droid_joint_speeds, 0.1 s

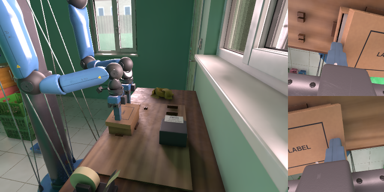R joints -23 -3 104 -1 -101 22, 390 -88 909, 0 -1 -100, 2 -100 1, 0. L joints -23 -3 104 0 -102 24, 387 85 908, -1 1 -100, 2 -100 -1, 0. Torso joints 807. Base. Camera 643 -684 1282, -19 90 -38, 98 20 -1

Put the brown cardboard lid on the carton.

[-0.02, 0.01, -0.13, 0.01, 0.12, 0.02, 1.00, -0.05, 0.03, -0.13, -0.01, 0.11, 0.05, 1.00, 0.000, 0.000, 0.000, 0.00]
